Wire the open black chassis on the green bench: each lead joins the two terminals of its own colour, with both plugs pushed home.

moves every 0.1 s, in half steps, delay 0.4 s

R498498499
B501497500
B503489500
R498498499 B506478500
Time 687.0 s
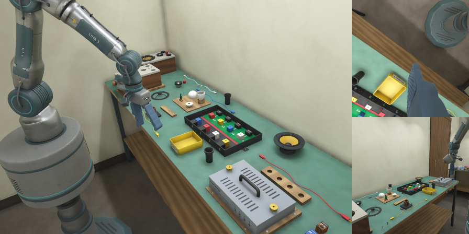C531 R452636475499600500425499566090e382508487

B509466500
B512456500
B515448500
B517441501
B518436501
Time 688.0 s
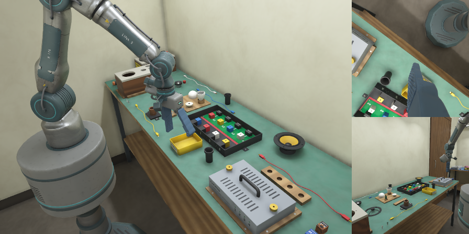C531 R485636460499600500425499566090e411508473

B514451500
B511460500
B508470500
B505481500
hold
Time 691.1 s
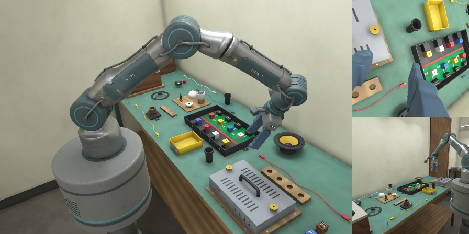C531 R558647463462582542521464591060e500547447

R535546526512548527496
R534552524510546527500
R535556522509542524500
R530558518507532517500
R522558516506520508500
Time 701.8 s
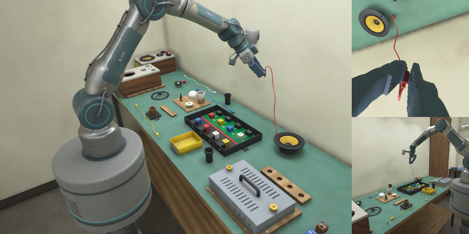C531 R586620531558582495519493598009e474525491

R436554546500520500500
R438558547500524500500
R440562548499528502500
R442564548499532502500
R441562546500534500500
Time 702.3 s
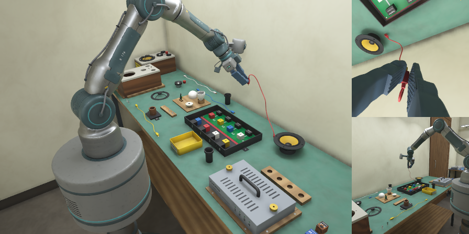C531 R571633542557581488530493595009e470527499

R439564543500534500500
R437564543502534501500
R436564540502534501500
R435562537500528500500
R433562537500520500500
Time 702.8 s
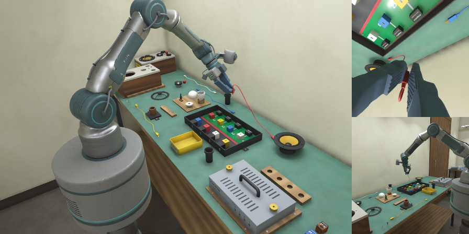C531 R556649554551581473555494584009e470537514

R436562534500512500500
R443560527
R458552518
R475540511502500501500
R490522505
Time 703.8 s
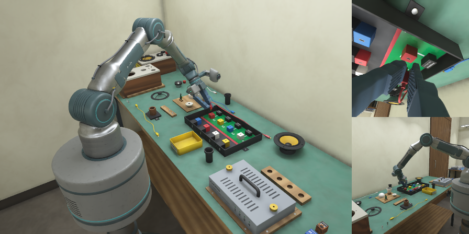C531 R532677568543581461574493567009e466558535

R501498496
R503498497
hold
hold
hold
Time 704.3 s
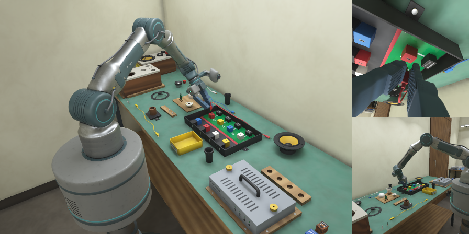C531 R532677568543582461574493567009e466558535

hold
R504480493
R510460489
R519440481
R527430477
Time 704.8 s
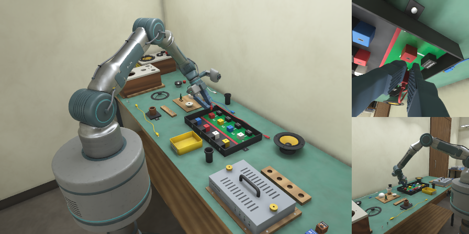C531 R532677568543582461574493567009e466558535

R537426472
R543424466
R549426461
R551428460
R553432461
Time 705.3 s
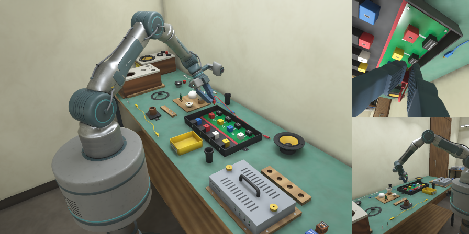C531 R537665564543582461574493567009e466551531

R553432461
R554432459
R554434459
R554434459
R551432460
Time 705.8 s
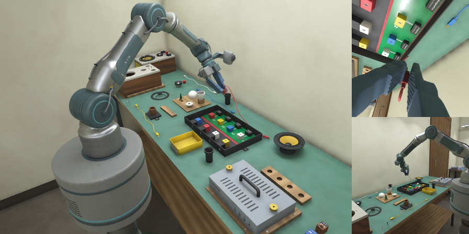C531 R550647555542582461574493567009e469542521

R549430461
R548428463
R545426464
R540422469
R532422473
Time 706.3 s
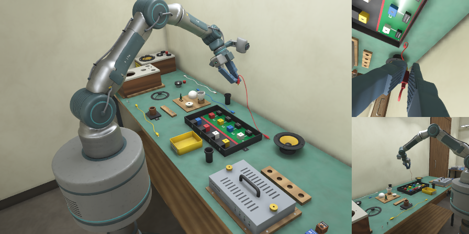C531 R564630545542582461574493567009e472537512

R521428480
R513444487
R506460494498500499500
R501478498
R498490499
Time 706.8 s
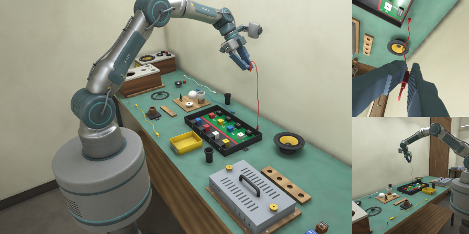C531 R575612538542582461574493567009e475534506

hold
hold
R496498499
hold
hold
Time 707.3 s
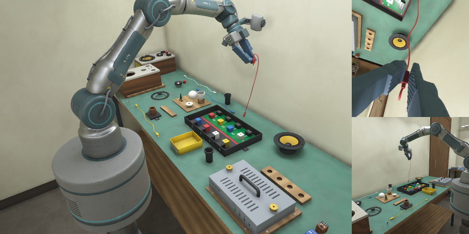C531 R577605536542582461574494567009e475533504

hold
R501494498500498500500
R504488495500496500500
R510482489500490500500
R516478484501486498500
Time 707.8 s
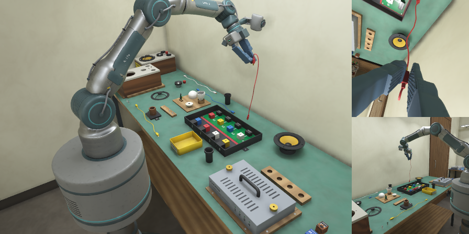C531 R577605536542582461574494567009e475533504

R524476478501480498500
R532478475500474500500
R539484473500468500500
R541490471501466498500
R539500473501464498500
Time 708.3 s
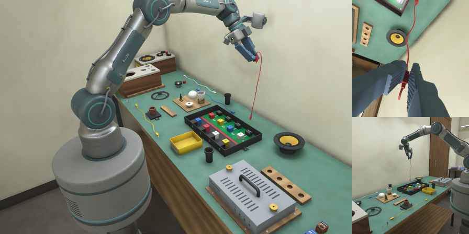C531 R580602534546581464569493572009e475532502

R536504474501464498500
R531512477500466500500
R523520480500468500500
R515530488500472500500
R501538496500478500500
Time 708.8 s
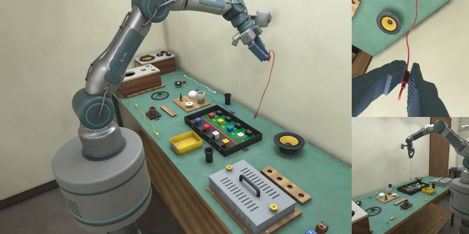C531 R591600527554581479545493589009e475528494

R487544506500484500500
R474546515501490498500
R463544522500494500500
R455540527
R449540532500502500500
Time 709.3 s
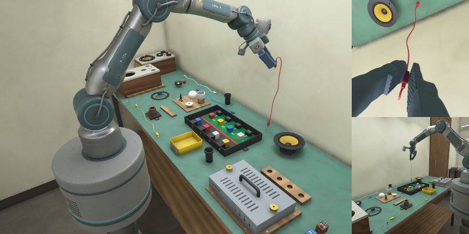C531 R596608524557582493521494598009e476526489

R446540535500506500500
R443542538502508501500
R442546542502510501500
R439548543500512500500
R439550545500514500500
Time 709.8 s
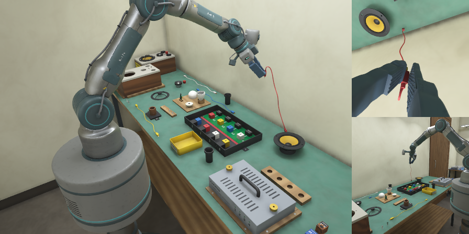C531 R586620531558581495519493598008e474525491

R439554545499520502500
R438558547499524502500
R440562548500528500500
R440562548500532500500
R441564546500536500500
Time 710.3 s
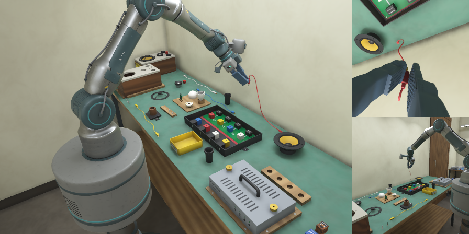C531 R571633542557581489529493595008e471527499

R439564545500536500500
R437564543500534500500
R434562539502532501500
R435564537502528501500
R436564536500522500500
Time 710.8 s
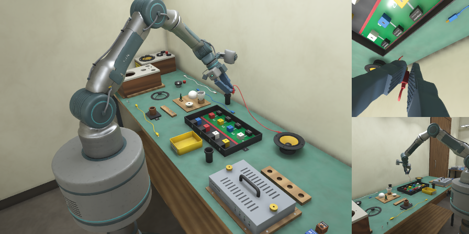C531 R556649554551582473555494583008e470537514

R436564534500512500500
R442560529
R458550520
R475540511
R491522503
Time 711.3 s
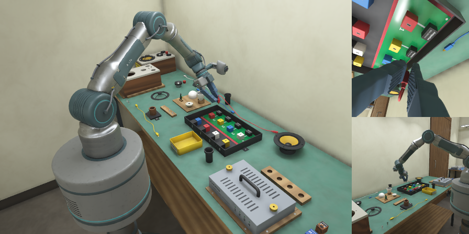C531 R540666564543581461574493567008e468551529

R496506499
hold
hold
hold
R501500498
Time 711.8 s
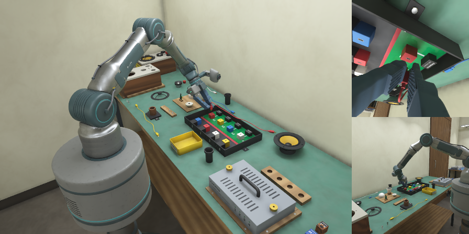C531 R532677568543581461574493567008e466558535

R501510498
R501518498500502500500
R501520498
R501516498
R501514498
R501510498
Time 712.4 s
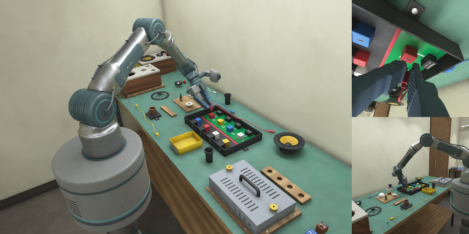C531 R532678568543581461574493567008e466559535

hold
R499502497
hold
hold
R499510496
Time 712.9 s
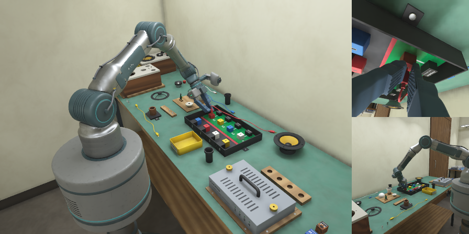C531 R532682568543581460574493566008e467562537

R500516494
R500514494501500503500
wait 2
R499504496
R499498497502500501510
hold
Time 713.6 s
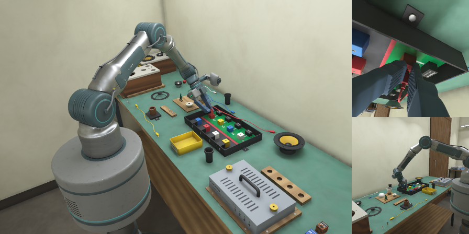C531 R532683568543581460574493567008e467563537

hold
hold
R499496497502502501500
R501492498510506508500
R503488497518510516500
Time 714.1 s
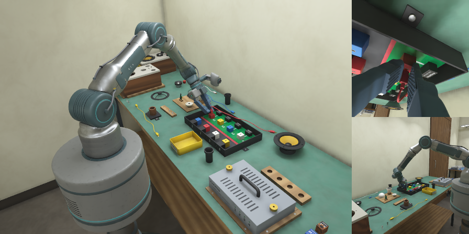C531 R532683568543582461574493567019e467563537

R506486496526514523500
R504492493529518526500
R504492493531518527500
R503494492531518527500
R503494492528516524500
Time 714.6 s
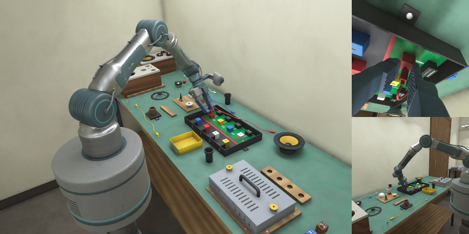C531 R533682568534587466578494562019e469560534

R501496492525514521497
R498498493515508513500
R496496494
R492496497500500500484
hold
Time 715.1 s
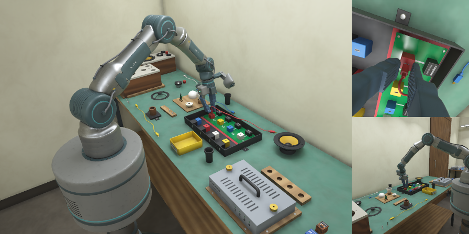C531 R534681566509599486588499548019e477554524

hold
R496498499
R494504498
R494512498501500503500
R495518496505500504500
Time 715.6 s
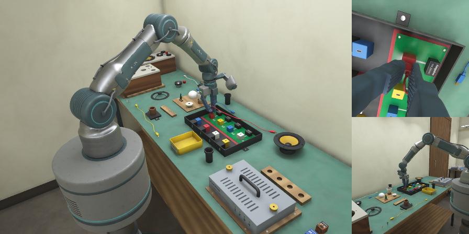C531 R534681566505599491589500546010e479553521

R497524497508500507500
R497528497510500508500
R497530497509500505500
R495530496497500497500
R494532498484500491500
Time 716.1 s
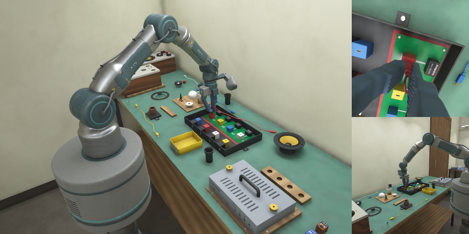C531 R534681566504600494589500546010e480553521

R492532499477500488500
R492526497478500491500
R494528498489500494500
R497530497502500501500
R497534495513500506500
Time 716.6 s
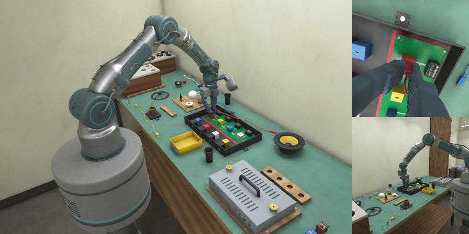C531 R534682566505599491589500546010e480555521

R498536493516500509500
R497536495
R497536495498500499500
hold
hold
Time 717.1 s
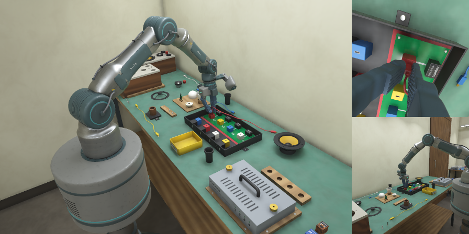C531 R534682566505599490589500546010e479556523

hold
R497540495492500497500
R499544497491500495500
R499546496498500499500
R499544496509500505500
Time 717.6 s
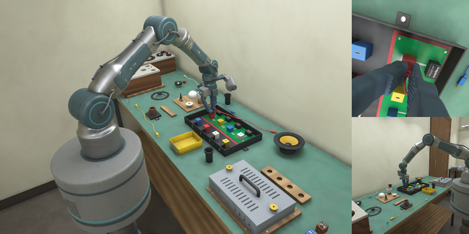C531 R533682566504600492589500546007e480555522

R499534496507500504500
R499522496496500499500
R499510497
R499500497
R499498497
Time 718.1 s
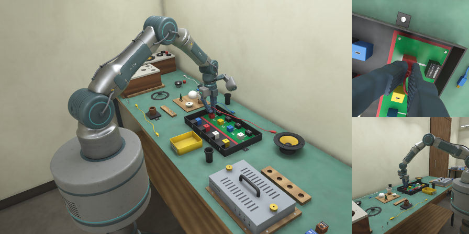C531 R533682566503600494589500546007e480556522

R497496497
hold
hold
hold
R499498497500500500514
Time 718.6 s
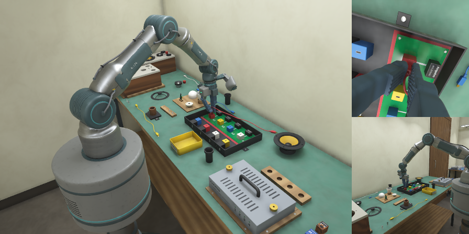C531 R533682566504600491589501546007e479554521

R499494497500500500516
R499478497
R499460497498500499515
R500434500
R505424497
R524436485501498498500
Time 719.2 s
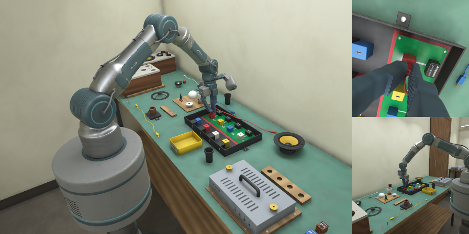C531 R534681566505600491589500546010e479553521

R545458471499492497500
R549480468494476498500
R540490473491458497503
R531498477486446498500
R529498476484444497504
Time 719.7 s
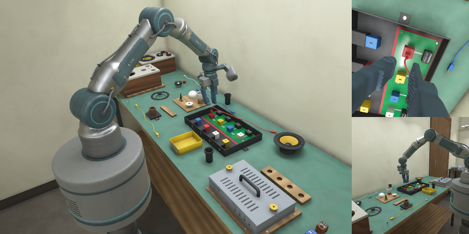C531 R536667565506599491588499547025e476546517

R528498478484444499500
R530496478484444499500
R528498480483444501500
R526498479481444500500
R525498481480446502500
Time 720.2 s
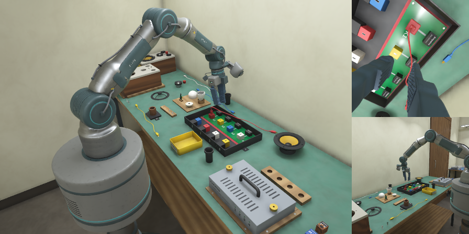C531 R546665558511598485566504575029e480547515

R525498481480446504503
R525498481479446506500
R523498480477446505505
R523498482477446505500
R523498482477446505500
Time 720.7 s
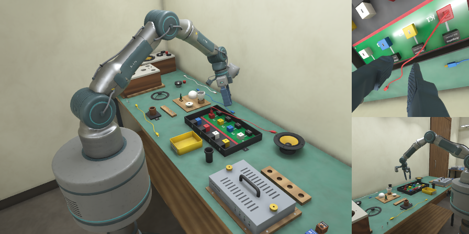C531 R554665553520596478522518596029e481549515

R523500482477448507500
R523500482474448508500
R523500482474450508500
R523498482474450508503
R523498482472450510500
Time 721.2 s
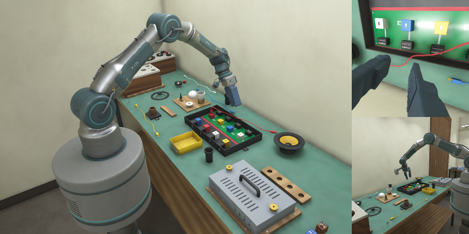C531 R561665549527592471473536589034e483552516

R523500482471450511504
R522500484471450511500
R523500482471452511500
R522500484468452513500
R523500482468452513500
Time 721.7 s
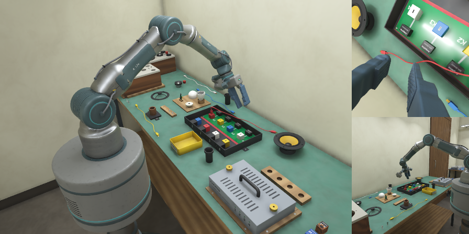C531 R568666544535587464435550557037e484555517

R522500484468454515500
R523500482468454515503
R523502482466456514500
R523502482466456514504
R523502482465456516500
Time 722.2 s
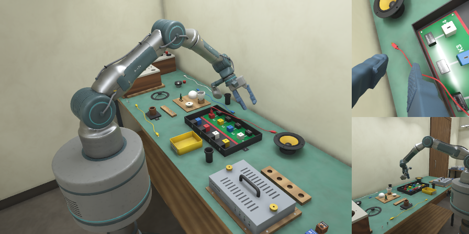C531 R574667540542581458414550509038e486559517

R525502481463456517500
R526504479463458517500
R525504481463460517500
R527504482463460517503
R528506480461460517500
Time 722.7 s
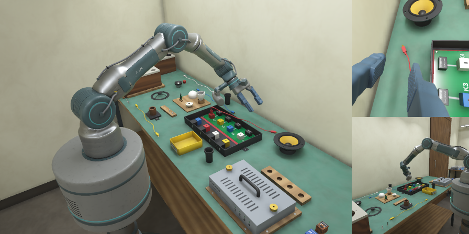C531 R581668536549574454414533460042e488563518

R528508480463464517500
R528508480465468516500
R531516477473476512500
R534522473481486506500
R531524477
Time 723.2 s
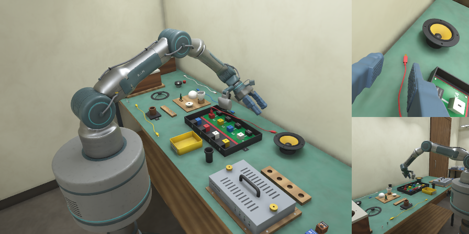C531 R588670531556566450433500425045e492569517

R522518484
R509506492
hold
hold
hold
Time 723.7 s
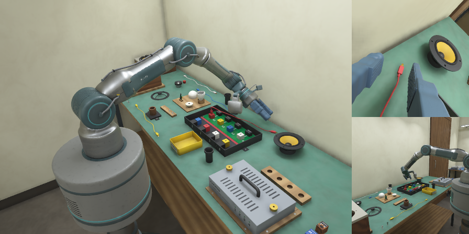C531 R597675525559561447449477417045e496578516

R498498499
hold
R500504494501502498492
R506516487501504498500
R513532481500506500480
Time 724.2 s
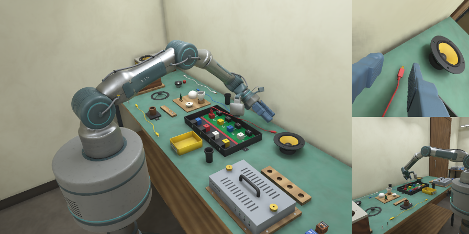C531 R599676524559560447449478417045e497580515

R518542477498506499500
R515540480498506499497
R509534486
R504526493
R500522494
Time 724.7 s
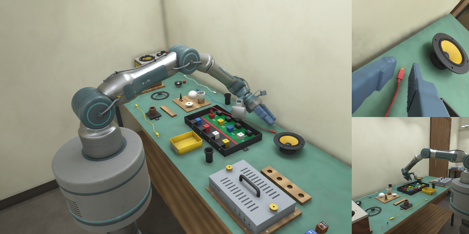C531 R601681522558560445446478419025e499584515

R499514497
hold
R497506497
hold
hold
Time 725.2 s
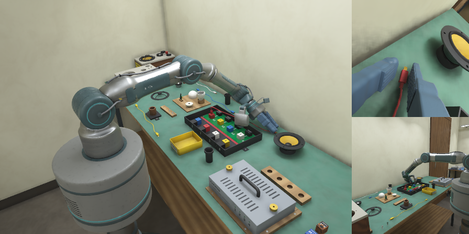C531 R604689519557560443444478420022e501595514

R497506497499500502497
R497506497499500502479
hold
hold
hold
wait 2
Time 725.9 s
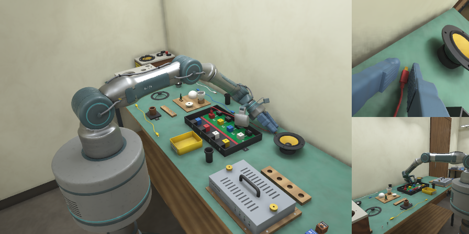C531 R604690519557560444444479420011e501596513

R496484499
R492462499
R476436503
R454428506505502504500
R431430511516506516500
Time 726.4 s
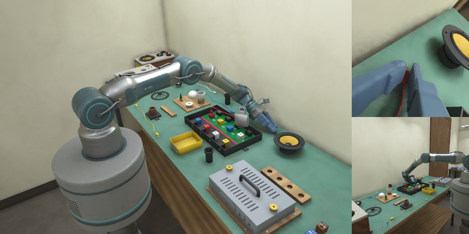C531 R604690519557560444444478420009e501596514

R418442513527510528500
R413456515537514535500
R413468515541516541500
R417478517542516544500
R418482517542514544500
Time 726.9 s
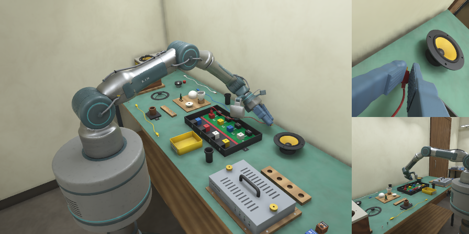C531 R596677520554565446444479420009e497577513

R420486518543514542500
R420486518543514542500
R420490518545514542500
R420492520545514542500
R420494520545514542500
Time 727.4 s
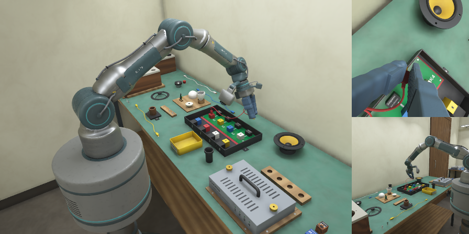C531 R575670524522592468440487421008e493555505

R417494521543514542500
R415496522545514542500
R413502522543514542500
R407510520540514538500
R405518519535512533500
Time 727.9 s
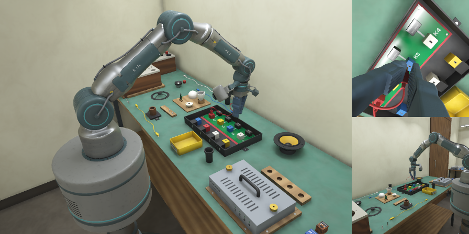C531 R555668528485599503434493425008e494548494

R414526518523508520500
R432534513510502509500
R453530510503500503500
R469524504
R483512501
